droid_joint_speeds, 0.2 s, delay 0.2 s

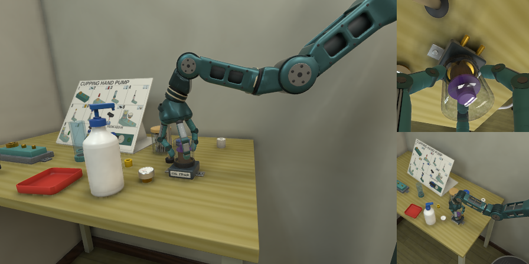R joints -19 42 63 -4 -75 -171, 596 170 72, -17 -3 -98, -97 -17 18, 57, tips 0 -36 153, 32 18 153, -32 18 152. Torso joints 811. Base. Camera 348 629 261, 38 -89 -24, -92 -39 -2

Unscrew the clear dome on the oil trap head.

[-0.01, -0.02, 0.04, -0.09, -0.03, 0.18, 0.57, 0.000, -0.011, 0.002, 0.016, 0.010, 0.001, -0.016, 0.010, 0.002, 0.000, 0.000, 0.000, 0.00]
